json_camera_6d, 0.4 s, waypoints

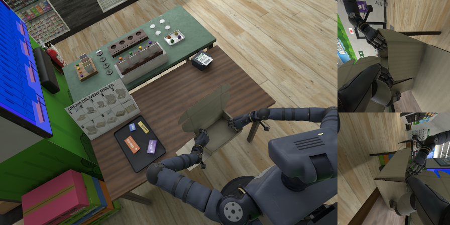R 419 63 1351, -26 -10 96, -79 59 -15, 7, tips 13 39 122, 21 61 124, 4 62 123, -12 62 121, -27 63 110. L 192 153 1326, -26 -27 93, -85 51 -9, 27, tips 15 -26 124, 21 -68 125, 4 -68 126, -12 -69 122, -28 -70 110. Base. Camera 2111, -19 -47 -86
{"right": {"position": [0.419, 0.063, 1.351], "rotation": [0.551, 0.803, 0.227, -0.794, 0.588, -0.152], "gripper": 0.007, "thumb": [0.013, 0.039, 0.122], "index": [0.021, 0.061, 0.124], "middle": [0.004, 0.062, 0.123], "ring": [-0.012, 0.062, 0.121], "little": [-0.027, 0.063, 0.110]}, "left": {"position": [0.192, 0.153, 1.326], "rotation": [0.453, 0.815, 0.361, -0.854, 0.512, -0.086], "gripper": 0.027, "thumb": [0.015, -0.026, 0.124], "index": [0.021, -0.068, 0.125], "middle": [0.004, -0.068, 0.126], "ring": [-0.012, -0.069, 0.122], "little": [-0.028, -0.070, 0.110]}, "base": [0.000, 0.000, 0.000]}

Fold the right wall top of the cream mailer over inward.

{"right": {"position": [0.421, 0.068, 1.361], "rotation": [0.559, 0.799, 0.219, -0.791, 0.594, -0.148], "gripper": 0.000, "thumb": [0.018, 0.064, 0.110], "index": [0.021, 0.049, 0.119], "middle": [0.005, 0.058, 0.123], "ring": [-0.012, 0.059, 0.120], "little": [-0.027, 0.063, 0.110]}, "left": {"position": [0.177, 0.139, 1.253], "rotation": [0.532, 0.807, 0.256, -0.833, 0.553, -0.016], "gripper": 0.027, "thumb": [0.015, -0.026, 0.124], "index": [0.021, -0.068, 0.125], "middle": [0.004, -0.068, 0.126], "ring": [-0.013, -0.069, 0.122], "little": [-0.028, -0.070, 0.110]}, "base": [0.000, 0.000, 0.000]}
